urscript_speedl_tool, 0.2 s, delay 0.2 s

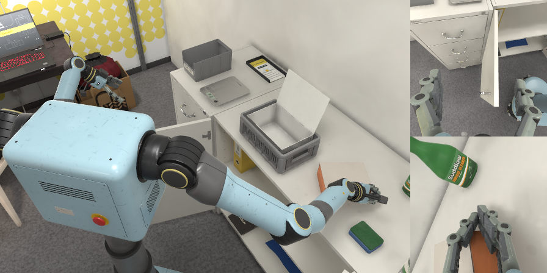R 583 1088 760, 78 55 30, -21 68 -70, 0. L -414 947 1237, 63 76 17, 28 -2 -96, 104. Camera 1987, -3 71 71, 100 4 0

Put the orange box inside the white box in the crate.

speedl(in_tool([-0.024, -0.069, 0.002, 0.04, 0.01, -0.10]), a=5) # right
rq_move(252) # right
speedl(in_tool([0.000, 0.000, 0.000, 0.00, 0.00, 0.00]), a=5) # left
rq_move(0) # left
